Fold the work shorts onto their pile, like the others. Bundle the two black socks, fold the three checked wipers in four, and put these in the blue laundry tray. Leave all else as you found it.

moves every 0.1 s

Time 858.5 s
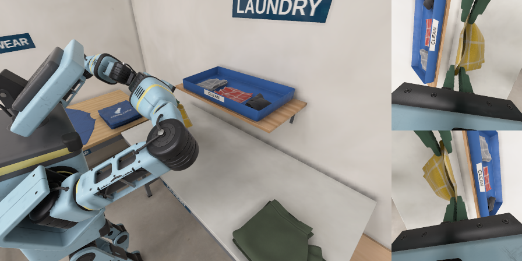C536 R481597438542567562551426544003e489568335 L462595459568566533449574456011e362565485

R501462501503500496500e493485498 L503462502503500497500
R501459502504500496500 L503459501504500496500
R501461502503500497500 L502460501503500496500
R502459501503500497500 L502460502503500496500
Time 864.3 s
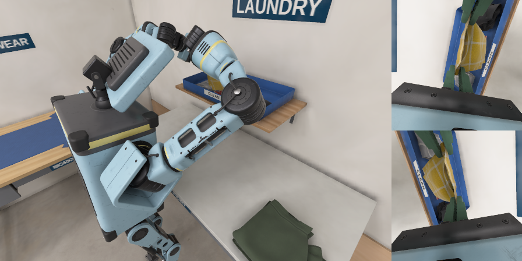C536 R532565464548557567544418538003e534557360 L514563485573556539457582462011e411554503

hold
hold
hold
hold
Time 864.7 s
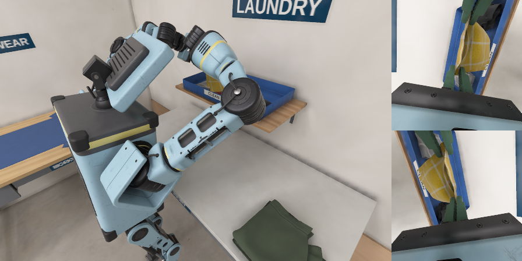C536 R532565464548557567544418538003e534557360 L514563485573556539457582462011e411554503

hold
hold
hold
hold
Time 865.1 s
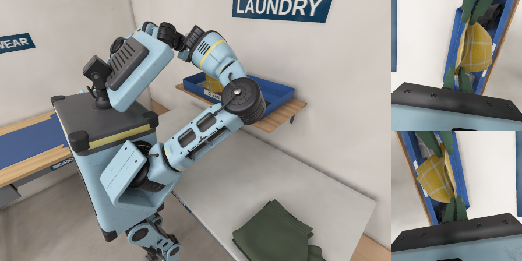C536 R532565464548557567544418538003e534557360 L514563485573556539457582462011e411554503

hold
hold
hold
hold
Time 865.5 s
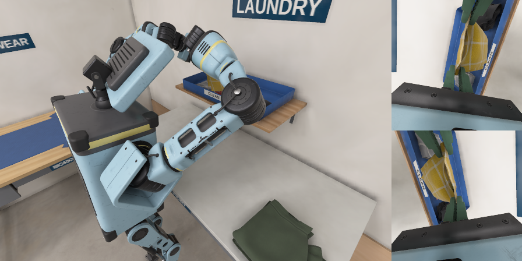C536 R532565464548557567544418538003e534557360 L514563485573556539457582462011e411554503

hold
hold
hold
hold
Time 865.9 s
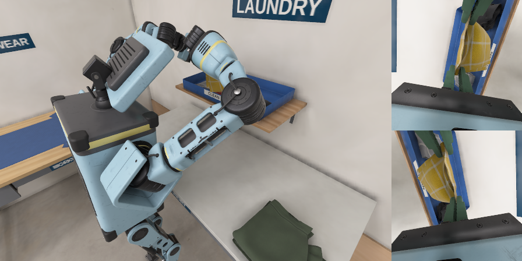C536 R532565464548557567544418538003e534557360 L514563485573556539457582462011e411554503

hold
hold
hold
hold
